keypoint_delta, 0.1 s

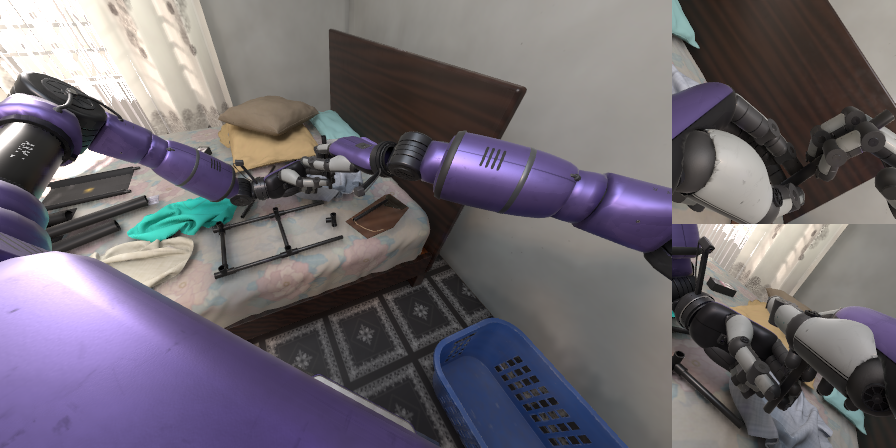R -4 476 661, -24 91 33, -54 -41 74, 0, tips 113 167 139, 43 144 187, 6 149 195, -23 137 185, -56 120 159. L -36 488 702, 91 -8 -40, -41 -3 -91, 10, tips 26 -65 218, 41 -101 220, 11 -101 219, -17 -71 102, -38 -71 92. Camera 671, 0 72 69, 100 1 0

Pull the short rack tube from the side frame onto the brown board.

R500500500516512477483488522t506490509i512590497m502585507r493562515l492532514 L501500499503501510495500492t502475491i498513495m499510495r499499497l501499497
